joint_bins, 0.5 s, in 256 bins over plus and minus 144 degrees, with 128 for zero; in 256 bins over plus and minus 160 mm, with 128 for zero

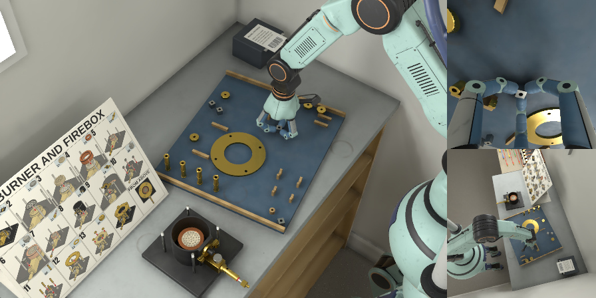R joints 1 37 108 0 29 -104, 470 -10 12, 0 0 -100, -22 98 0, 13, tips 0 -15 132, 13 7 132, -13 7 132. Torso joints 308. Base. Camera -48 901 1229, 39 -49 -78, -79 -61 0

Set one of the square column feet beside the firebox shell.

128 124 128 128 132 129 0 128 128 128 128 128 128 128 128 128 128 128 128 128
